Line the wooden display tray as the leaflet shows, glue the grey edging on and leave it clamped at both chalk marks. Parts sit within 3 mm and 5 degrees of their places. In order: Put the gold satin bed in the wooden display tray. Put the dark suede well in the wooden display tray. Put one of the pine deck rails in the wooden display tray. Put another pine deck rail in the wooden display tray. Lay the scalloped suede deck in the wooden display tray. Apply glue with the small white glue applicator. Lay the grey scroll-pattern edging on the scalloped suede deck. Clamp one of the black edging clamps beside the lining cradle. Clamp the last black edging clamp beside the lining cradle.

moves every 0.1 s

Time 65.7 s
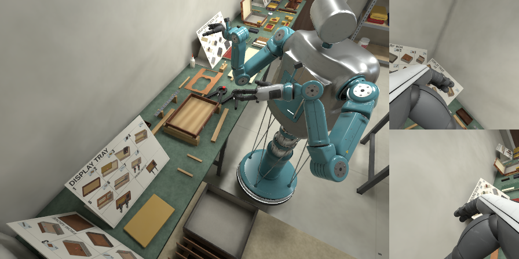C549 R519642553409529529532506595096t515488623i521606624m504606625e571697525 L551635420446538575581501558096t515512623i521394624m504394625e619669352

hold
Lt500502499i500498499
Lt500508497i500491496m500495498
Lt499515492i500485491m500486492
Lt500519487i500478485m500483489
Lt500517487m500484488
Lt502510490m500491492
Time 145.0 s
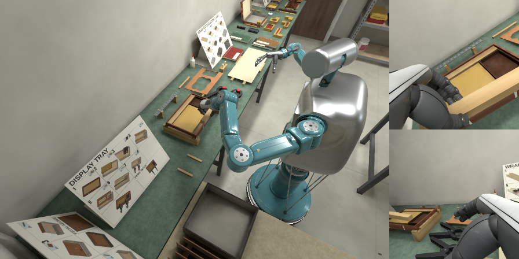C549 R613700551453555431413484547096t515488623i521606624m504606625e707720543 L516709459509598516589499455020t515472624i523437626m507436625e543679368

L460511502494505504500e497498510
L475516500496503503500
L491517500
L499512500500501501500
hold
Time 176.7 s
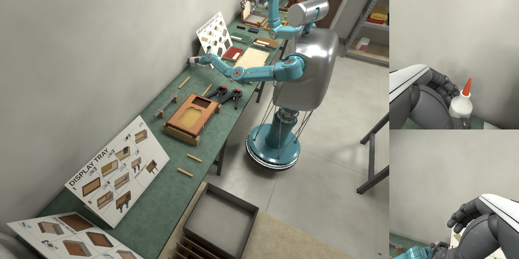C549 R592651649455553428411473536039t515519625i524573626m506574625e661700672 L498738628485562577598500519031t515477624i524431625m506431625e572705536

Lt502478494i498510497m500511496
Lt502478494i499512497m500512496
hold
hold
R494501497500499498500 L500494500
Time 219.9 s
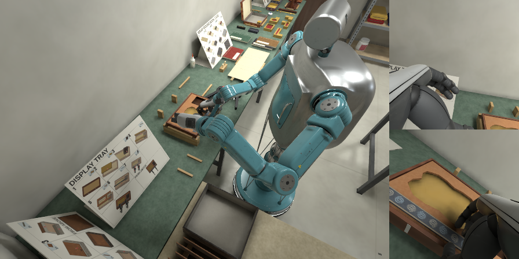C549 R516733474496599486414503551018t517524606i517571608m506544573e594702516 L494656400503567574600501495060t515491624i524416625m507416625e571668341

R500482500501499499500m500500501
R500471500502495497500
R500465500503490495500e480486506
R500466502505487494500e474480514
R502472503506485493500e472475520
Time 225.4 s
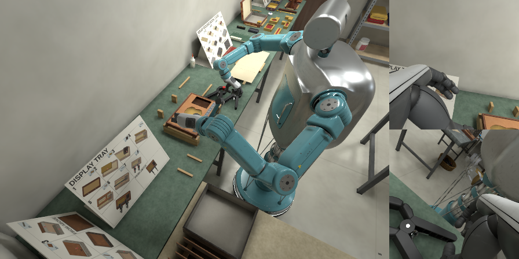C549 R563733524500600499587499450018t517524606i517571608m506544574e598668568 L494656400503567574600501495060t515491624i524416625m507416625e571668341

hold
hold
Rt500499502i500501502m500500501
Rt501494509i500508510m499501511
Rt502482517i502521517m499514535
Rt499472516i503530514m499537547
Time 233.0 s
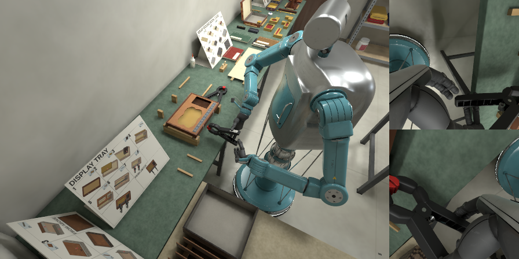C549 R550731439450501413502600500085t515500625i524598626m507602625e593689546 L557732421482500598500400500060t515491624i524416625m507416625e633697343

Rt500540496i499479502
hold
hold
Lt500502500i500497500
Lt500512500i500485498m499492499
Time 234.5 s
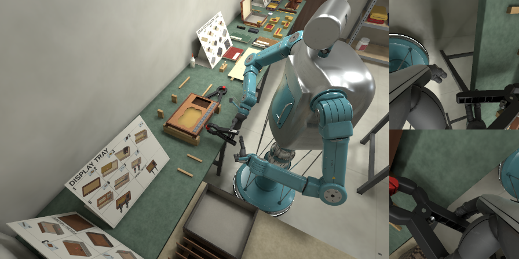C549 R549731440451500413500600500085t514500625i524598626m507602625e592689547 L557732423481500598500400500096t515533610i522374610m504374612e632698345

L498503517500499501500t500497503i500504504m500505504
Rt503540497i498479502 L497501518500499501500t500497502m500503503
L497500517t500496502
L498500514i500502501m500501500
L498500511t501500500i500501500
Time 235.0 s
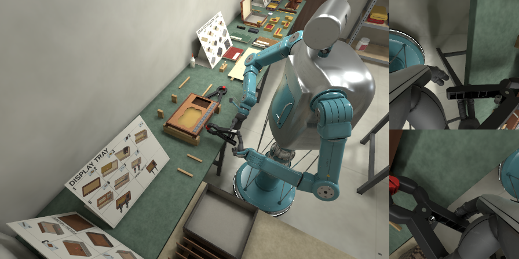C549 R549731440451500413500600500085t515500625i524598626m506602625e592689547 L556733432480499598501400499096t515528613i521378614m504378615e630702351

L498500508t501500500i500503501m500501500
Lt500494503i499506503m500503501
Lt500488506i499509504m500505502
Lt500501500i500497499m500499500
hold
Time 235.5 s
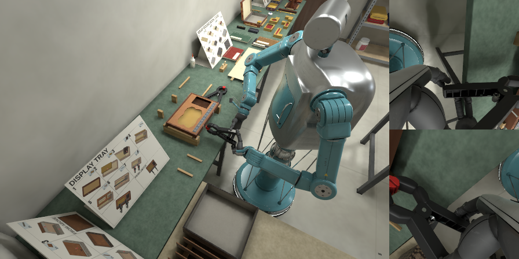C549 R549731440451500413500600500085t515500625i523598626m506602625e592689547 L555733434480499598501400499096t515521617i521385617m504382616e629703352

Lt500502500i500499501m500502503
Lt500491505i500510506m500510507
Lt500488507i500513508m500512508
Lt500490506i500512507m500512507
Lt500497502i500510505m500512503
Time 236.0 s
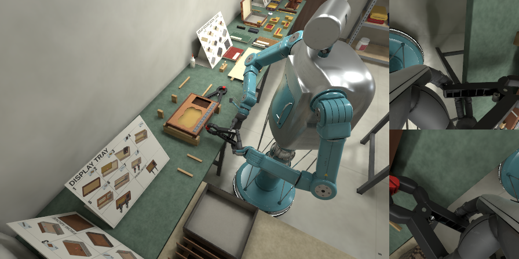C549 R549732440451500413500600500085t515500625i524598626m506601625e592689547 L555732434480499598501400499096t515517621i521391623m504391624e629703352

Lt500508495i500512503m500512502
Li500499499m500512500
Rt500540496 Lt501489504i500502501m500500501
Lt501467509i500511503m500504501
Lt501452509i499525505m500510501
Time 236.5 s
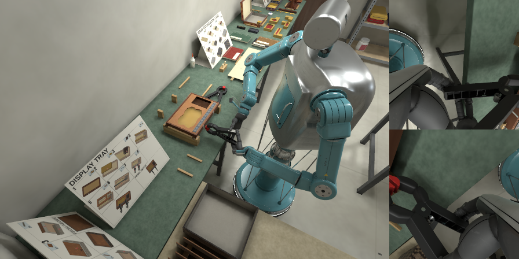C549 R549732440451500413500600500081t516502625i523596626m506599626e592689547 L555733433480499598501400499096t515514622i521397625m504398626e630703352

R500499499500500501500 Lt502456504i499527504m500516500
R501499498t498536493i499479499m501479498 Lt503460501i499527502m500513499
Rt499540488i499470495m500472495 L500500501t503466498i499524499m500509499
Rt499537487i499470494m500474495 Lt504469496i499522497m500506499
Rt500536487m500477495 Lt505473495i499518496m500504499
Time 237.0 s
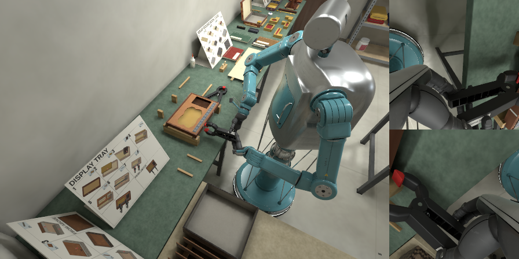C549 R549732440451500413500600500048t515520624i524583626m506583625e593689547 L555732434480499598501400499048t512482627i521421629m504417625e630703352

Lt506477494i500516496m500504499
Lt508462484i500533489m500525496
Lt507471489i500528492
Rt502527490m499485496 Lt506480494i499521495m500516499
Rt503532488i497474494m499480495 Lt506488497i498511497m500506500
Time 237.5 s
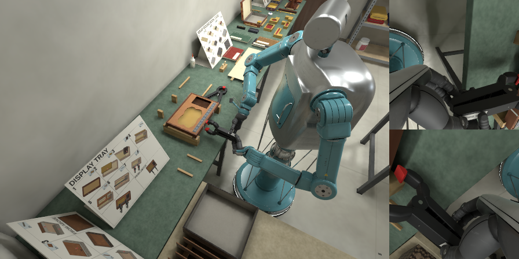C549 R549731440451499413500600500035t514527622i524578625m507577624e593689547 L555732434480499598501400499028t513474624i522430626m504431625e630703352

Lt505490498i498507498m500503500
Lt504492498i499505498m500502500
Rt504534486m499483495 Lt504494499i500504499m500501500
Lt503495499i500503499m500501500
Lt503495500m500501500
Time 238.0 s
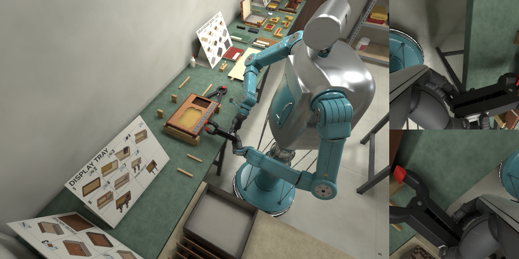C549 R549731440451500413500600500037t514524624i524577625m506575625e593689547 L555732434480499598501400499033t513478624i521429625m504430626e630703352

Li500503500
Lt502495500
Lt502494499
Rt503539485i498476494 Li500503499
Lt502494499
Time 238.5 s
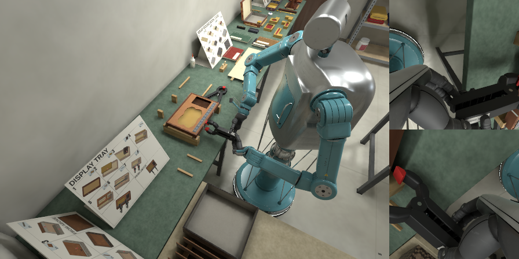C549 R549731440451500413500600500039t514522624i524577625m506576625e593689547 L555732434480499598501400499037t513481625i521429626m504429626e630703352

Lm500503499
hold
Lt503490499i500507499m500502500
Lt503488498i500509498
Lt503487498
Lt503488498i499505499
Lt503490498i499504499
Lt503491499
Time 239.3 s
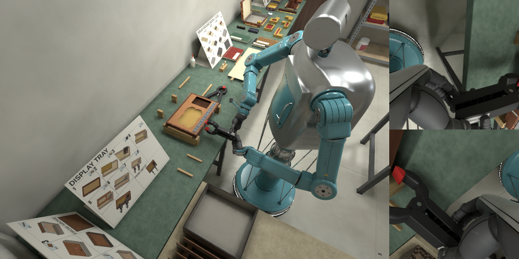C549 R549731440451500413500600500039t514522624i524577625m506576625e593689547 L555732434480499598501400499036t513480625i521429625m504429627e630703352

hold
Lt503490499i500507499
Lt503489499
R500502499 L499502500i500505499
R499505499500500499500 L498506499500500499500t503490498
R497508499501500498500 L496508500500499498500t503492499i500504499
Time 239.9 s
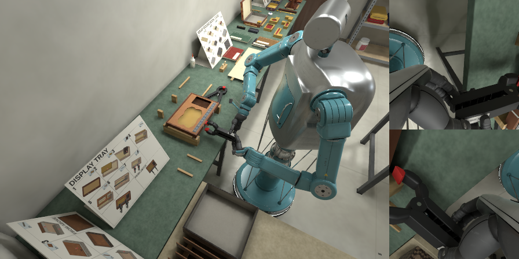C549 R548733440451500413501600500039t514522624i524577625m506576625e592689546 L555734433480499598500400499036t513480625i521429625m504429627e629703352

R495508501501500498500 L494508501500499498500t502493499
R492505503 L491506504
R490502506 L489503506500500499500t503491499
R489500506 L488501507i500505499
R490500506 L489500507t503489499i500507499
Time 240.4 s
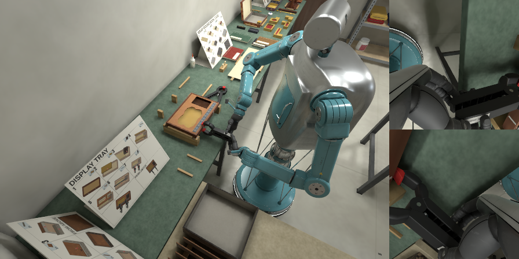C549 R543735442451502413502600501039t514522624i524577625m506576625e589687546 L550736436480499598498400499037t513481625i521429625m504429627e625705355

R490500506 L489500506i500506499
R491500506 L490500506i500505499
R491500505 L490500506t503491499i500504499
R492500505 L491500505t502492499
R493500504 L492500505t502493499i500504500
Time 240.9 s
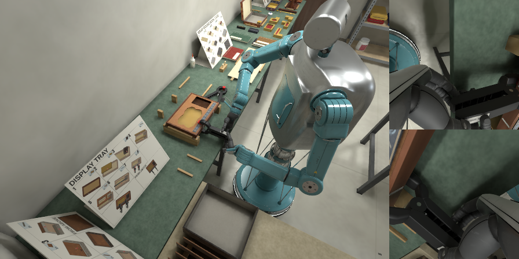C549 R538735445451502413502600501039t514522624i524577625m506576625e587684547 L545736438480499598498400499037t513480625i521428625m504429627e620706358

R494500504t505539484m500482494 L493500504i500503500m500503499
R496500503 L495500503t502494499
hold
hold
L500500500
Lt502491499i499506499m501502499
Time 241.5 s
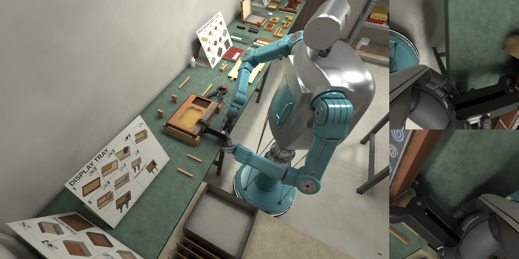C549 R537735446451502413502600501040t515522624i524577625m507576625e586682548 L543736439480499598498400499038t514481625i522428626m504429626e618707359

Rt501521495i498488498m499491498 Lt501495500i500503500m500501500
Rt501500500i500499500m500499500 Lt500501500i501500500m499500500
Rt500499500i500501500m500501500 Li500499500m499500500
Lt500499500i500499500m500500499
Rt500501500i500501500m500501500 Lt500499500i500498500m501499500
Rt500500499i500501500m500501500 Lt500501500i500498500m501498500
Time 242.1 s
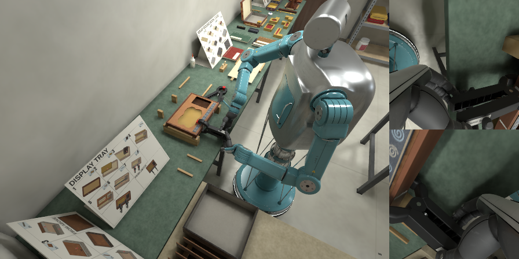C549 R537735446451502413502600501048t516517624i525581626m507580626e586682548 L543736439480499598498400499045t513485625i522425626m504426627e618707359

Rt500491500i499507500m500507500 Lt501506499i500491499m500490499
Rt499489499i499510499m499510499 Lt502510499i500490499m500486498
Rt499491500i499508499m499508499 Lt502507499i500492499m500490498
Rt500498500i500501500m500501500 Lt501501500i500497500m500497500
Ri500496500m500496500
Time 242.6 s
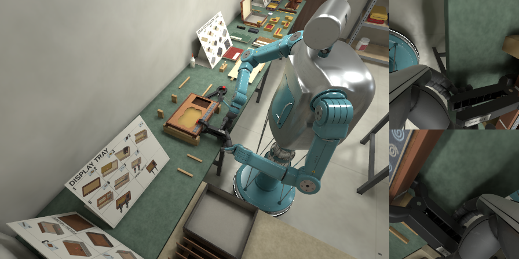C549 R537735446451502413502600501065t515508624i524589625m507588625e586683548 L543736439480499598498400499063t515493624i522415625m504414625e618707359

Ri500495500m500496500
hold
hold
R504500507t500498500i500502500m500503500 L501500492
R509500516500500499500t500492500i500508500m500508500 L503500482
R515499525500501498500t500487500i500512500m500514500 L506501470500501502500
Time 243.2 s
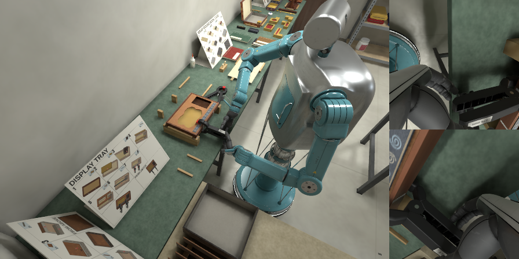C549 R539735449451502413503600501066t515507624i524587625m506588625e587682550 L544736436480499598498400499061t515491624i522415626m504415626e619706357

R518498530501503497500t500483499i500516500m500517500 L507500463499502504500
R516496528504507493500t500486499m500514500 L505498464496504508500
R512494523505511489500t500491499 L503496470494506513500
R507492518506513487500i500503499 L500495478494508515500
R505490514506513487500 L499494485494508515500
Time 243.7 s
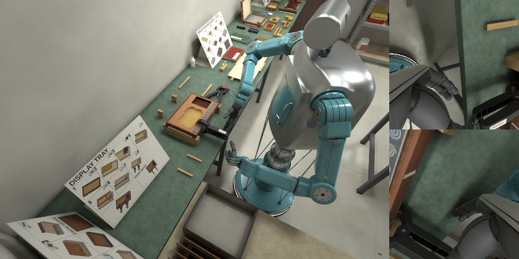C549 R545733463440516422518598506096t515488623i524604625m507606625e593677560 L547735419488504599516401506061t515491624i522415626m504415626e624699345

R502489511506512487500 L498494489493507516500
R500488510506512487500i500501500e492494498 L499494490493507516500
R499488509506513486500 L499494491493507516500
R498488508506513486500 L498494491494506516500
R497488508506513487500 L498494492494506516500
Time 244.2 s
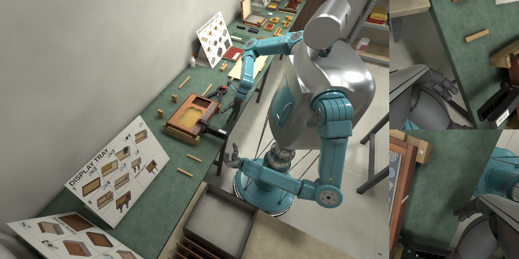C549 R545728469431540440543590510096t515488623i524606624m507606625e589673559 L546732414498515599545412514061t515491624i522415626m504415626e626696341

R496488509505513487500 L499494492493506516500
R496489510504513486500 L499494493493506516500
R496491512503513486500 L500495493493505516500
R496492512503513486500 L499495492493505517500
R495493513502513486500 L499495492493505517500
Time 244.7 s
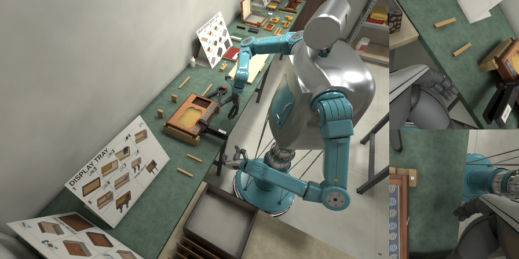C549 R543723476432562461566575503096t515488623i524606624m507606625e583668557 L546729410502528596571432519061t515491624i522415626m504415626e629692337

R494494514501513486500 L499494493493505516500e508495496
R494495516500513486500 L500494493493505516500e508495496
R494495517500513486500 L500494493493505516500
R494496517500513486500 L500495492492505516500
R494497518499513486500 L499494492492505516500
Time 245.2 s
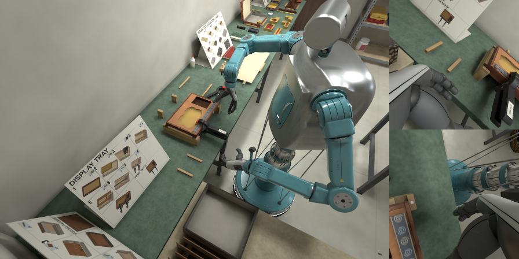C549 R541721485443579477582555486096t515488623i524606624m507606625e581665558 L546727405500542591589459519061t515491624i522415626m504415626e633689334

R494498520499512486500 L499494492492505516500
R493499522499512486500 L500494492492505515500
R493500524499512485500 L500493491492505515500
R492501527498512485500 L500494492492505516500
R493502530498511485500 L500495493492505515500
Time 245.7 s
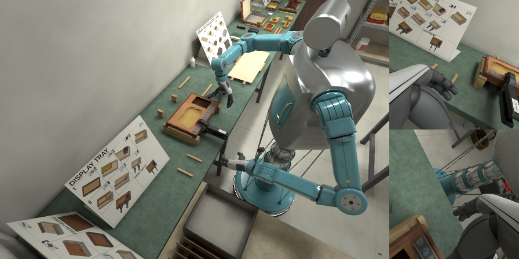C549 R538721497462591486588531465096t515488623i524606624m507606625e582663559 L545724400494555583598489514061t515491624i522415626m504415626e635683330

R493503534498511484500 L500497495493504513500
R493505537499510484500 L500498497495503510500
R493507544501510485500 L501499499497502505500
R494509549503509486500
R496513550506507488500 L500500501
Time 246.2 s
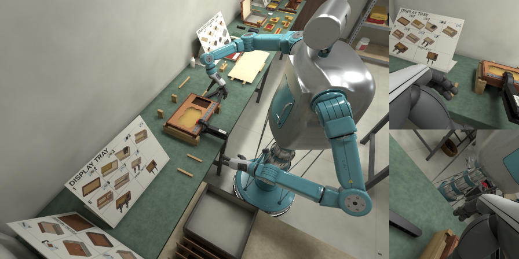C549 R535724519487599490585506448096t515488623i524606624m507606625e582662559 L546723399490561579599505510061t515491624i522415626m504415626e636680328

R497518546507506489500
R498520531507504492500
R498519515505502495500
R499513505503501498500
R500505502
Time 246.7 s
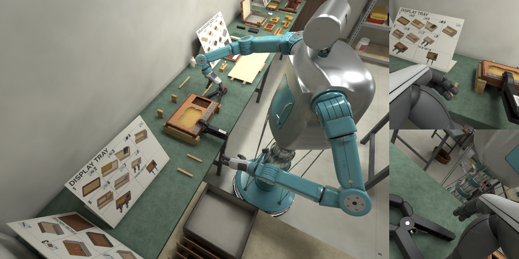C549 R534733534500600499582499443096t515488623i524606624m507606625e578665554 L545723399490561579599504510061t515491624i522415626m504415626e636681328

hold
R500500500501500500500
hold
R500501500
R501508501
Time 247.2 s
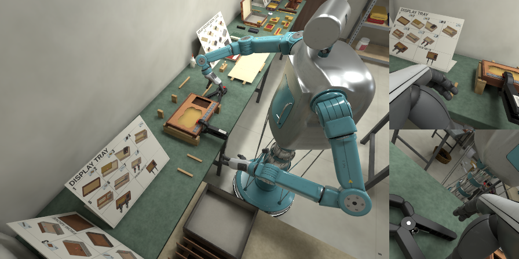C549 R534733534500600500582500443096t515488623i524606624m507606625e578665554 L545723399490561579599504510061t515491624i522415626m504415626e636681328

R502517501
R501521501500499500500e496505492
R500520501
R500519500
R501518500
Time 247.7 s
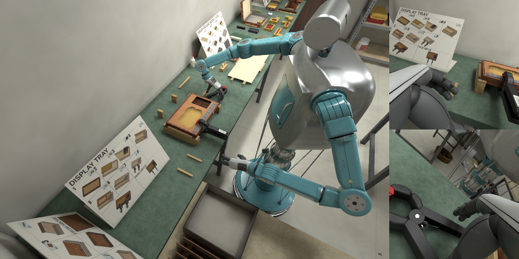C549 R535743534500600500582500443096t515488623i524606624m507606625e576668550 L545723399490561579599504510061t515491624i522415626m504415626e636681328

R500515500
R500511500
R500506500
hold
hold
Rt500507502i500497501m500497500
